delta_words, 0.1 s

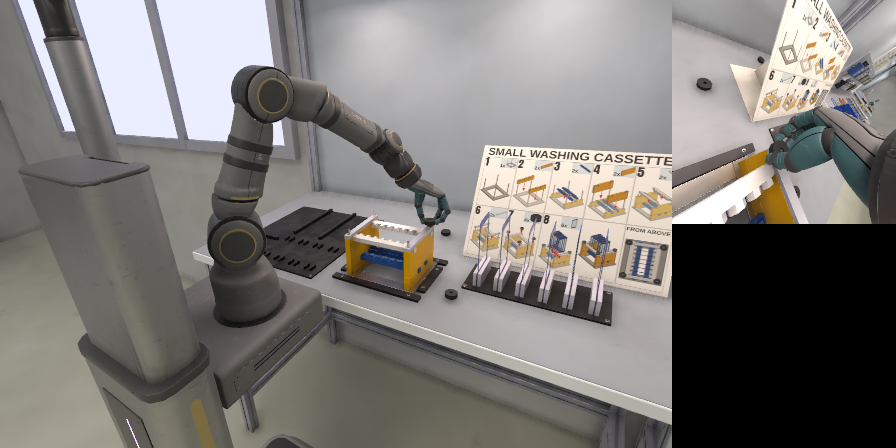R 199 378 856, -1 100 1, 100 1 -8, 16, tips 15 26 106, 20 54 104, 3 56 103. Base. Camera 502, -3 40 92, 100 8 0

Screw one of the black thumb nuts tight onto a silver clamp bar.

R right 1 up 1 near 2 tipnear 1 cw 33 close 15t502530487i497484493m501484492 B500500500
